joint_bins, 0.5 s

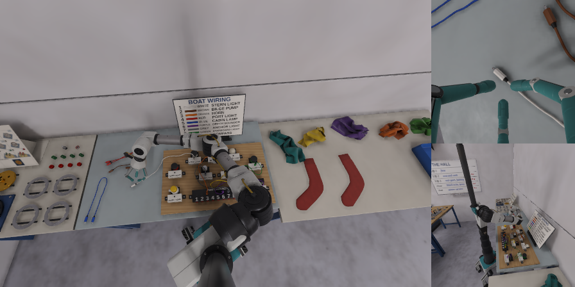R joints 63 13 -74 66 -96 66 -48, 565 174 56, -3 50 -87, 4 -87 -50, 24, tips 0 -19 199, 16 10 199, -15 9 199. Torso joints 446. Base. Camera 34 -42 1100, 38 -27 -89, -59 -81 0

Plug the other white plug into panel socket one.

108 133 137 128 135 104 113 35 128 128 128 128 128 128 128 128 128 128 128 128 128
